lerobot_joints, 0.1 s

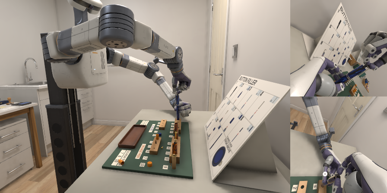R joints 96 26 -104 95 95 -42 7, 542 31 966, -7 2 -100, 47 88 -2, 3, tips 17 33 107, 18 58 108, 6 44 64, -10 42 58, -22 42 53. L joints 68 35 -114 71 36 50 124, 546 36 887, -39 -92 0, -92 39 0, 9, tips 15 -35 125, 24 -58 125, 6 -59 125, -10 -43 56, -22 -41 51. Torso joints 695. Base. Camera 570 -825 1121, -22 96 -18, 97 22 -3
{"right_j1.pos": 96.5, "right_j2.pos": 25.6, "right_j3.pos": -104.5, "right_j4.pos": 94.6, "right_j5.pos": 95.1, "right_j6.pos": -41.7, "right_j7.pos": 7.1, "right_grip.pos": 3, "right_thumb_x.pos": 17.2, "right_thumb_y.pos": 32.8, "right_thumb_z.pos": 106.9, "right_index_x.pos": 18.4, "right_index_y.pos": 57.5, "right_index_z.pos": 108.4, "right_middle_x.pos": 6.4, "right_middle_y.pos": 44.4, "right_middle_z.pos": 64.2, "right_ring_x.pos": -10.5, "right_ring_y.pos": 42.3, "right_ring_z.pos": 57.6, "right_little_x.pos": -21.9, "right_little_y.pos": 41.5, "right_little_z.pos": 52.5, "left_j1.pos": 67.8, "left_j2.pos": 35.3, "left_j3.pos": -113.6, "left_j4.pos": 71.2, "left_j5.pos": 36.0, "left_j6.pos": 50.1, "left_j7.pos": 123.6, "left_grip.pos": 9, "left_thumb_x.pos": 14.8, "left_thumb_y.pos": -34.9, "left_thumb_z.pos": 124.6, "left_index_x.pos": 23.8, "left_index_y.pos": -58.0, "left_index_z.pos": 125.1, "left_middle_x.pos": 6.2, "left_middle_y.pos": -59.0, "left_middle_z.pos": 124.5, "left_ring_x.pos": -10.2, "left_ring_y.pos": -42.9, "left_ring_z.pos": 55.6, "left_little_x.pos": -21.9, "left_little_y.pos": -41.5, "left_little_z.pos": 50.8, "t1.pos": 695.1, "forward.pos": 0.0, "left.pos": 0.0, "turn_left.pos": 0.0}

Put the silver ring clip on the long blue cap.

{"right_j1.pos": 96.1, "right_j2.pos": 25.5, "right_j3.pos": -104.6, "right_j4.pos": 94.4, "right_j5.pos": 94.7, "right_j6.pos": -41.5, "right_j7.pos": 7.2, "right_grip.pos": 0, "right_thumb_x.pos": 16.9, "right_thumb_y.pos": 35.8, "right_thumb_z.pos": 104.9, "right_index_x.pos": 19.4, "right_index_y.pos": 52.5, "right_index_z.pos": 106.0, "right_middle_x.pos": 6.5, "right_middle_y.pos": 44.4, "right_middle_z.pos": 64.1, "right_ring_x.pos": -10.7, "right_ring_y.pos": 42.6, "right_ring_z.pos": 57.5, "right_little_x.pos": -21.5, "right_little_y.pos": 41.5, "right_little_z.pos": 52.5, "left_j1.pos": 67.8, "left_j2.pos": 35.3, "left_j3.pos": -113.6, "left_j4.pos": 71.1, "left_j5.pos": 36.0, "left_j6.pos": 50.2, "left_j7.pos": 123.6, "left_grip.pos": 0, "left_thumb_x.pos": 18.0, "left_thumb_y.pos": -57.8, "left_thumb_z.pos": 115.6, "left_index_x.pos": 21.1, "left_index_y.pos": -44.9, "left_index_z.pos": 119.6, "left_middle_x.pos": 5.3, "left_middle_y.pos": -49.6, "left_middle_z.pos": 120.2, "left_ring_x.pos": -10.5, "left_ring_y.pos": -42.3, "left_ring_z.pos": 56.0, "left_little_x.pos": -21.2, "left_little_y.pos": -40.6, "left_little_z.pos": 51.6, "t1.pos": 695.1, "forward.pos": 0.0, "left.pos": -0.2, "turn_left.pos": 0.0}
